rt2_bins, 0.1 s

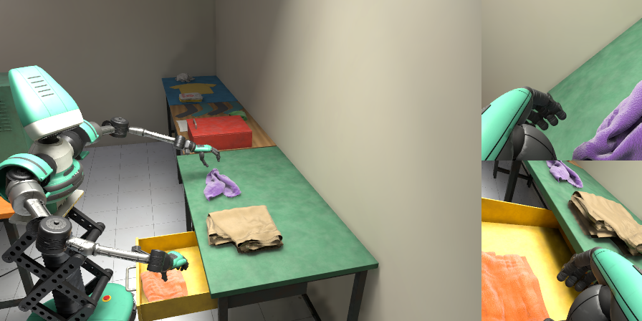R 560 -250 826, -11 20 -97, 40 91 14, 52, tips 15 13 124, 21 80 125, 4 80 125, -13 81 122, -28 83 109. L 624 568 903, 40 13 -91, -87 -26 -42, 55, tips 15 -12 124, 21 -82 126, 4 -82 126, -13 -82 122, -28 -85 110. Base. Camera 875 -1353 1841, -4 90 -43, 100 5 1

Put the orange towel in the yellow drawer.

0 128 128 128 128 128 128 116 128 128 128 128 128 128 128 128 128 128 128 128 128 128 128 124 123 139 126 133 123 107 128 128 128 128 128 128 128 128 128 128 128 128 128 128 128 128 128 128
